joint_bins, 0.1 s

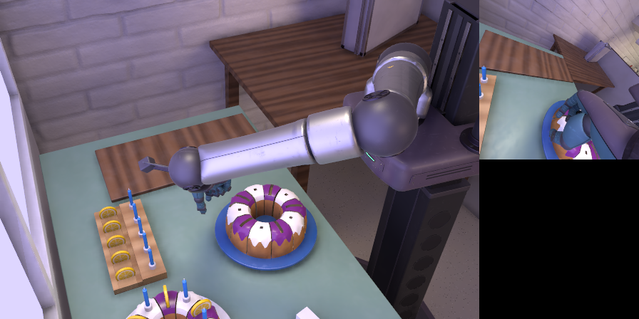R joints -51 75 -63 87 32 72 109, 506 8 133, 0 -1 -100, -52 -85 1, 13, tips 15 26 125, 15 66 126, 6 43 74, -10 41 66, -21 39 60. Torso joints 818. Base. Camera 658 795 945, -21 -73 -65, -96 29 0

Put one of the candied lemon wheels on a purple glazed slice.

135 133 128 111 126 129 122 22 128 130 127 128 128 128 128 128 128 128 128 128 128 128 128 128 128 128 128
